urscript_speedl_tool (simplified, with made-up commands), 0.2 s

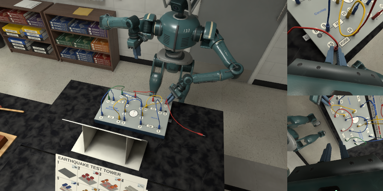R -22 713 1005, 13 99 -7, -48 0 -88, 26. L 187 1022 901, -57 78 -25, -42 -1 91, 11. Base. Camera 1883, 1 73 68, 100 -2 0

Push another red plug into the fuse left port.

right: speedl(in_tool([0.000, 0.000, 0.000, 0.00, 0.00, 0.00]), a=5)
right: rq_move(196)
left: speedl(in_tool([0.001, 0.000, -0.002, 0.00, 0.00, 0.00]), a=5)
left: rq_move(254)
set_base([0.000, 0.000, 0.00])
